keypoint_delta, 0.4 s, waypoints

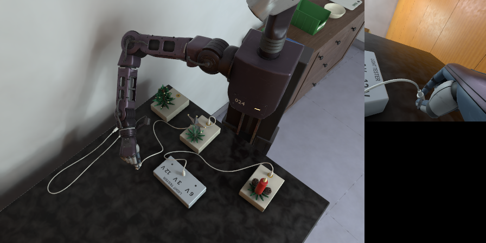R -170 986 487, 25 90 -35, -7 -35 -94, 1, tips 13 31 103, 13 51 104, 5 38 53, -9 36 47, -18 35 43. Base. Camera 2071, 0 82 57, 100 0 0

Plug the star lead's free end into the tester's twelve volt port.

R534491505547482507541490515t501506498i501494498m500500500r500500500l500500500 B500500500
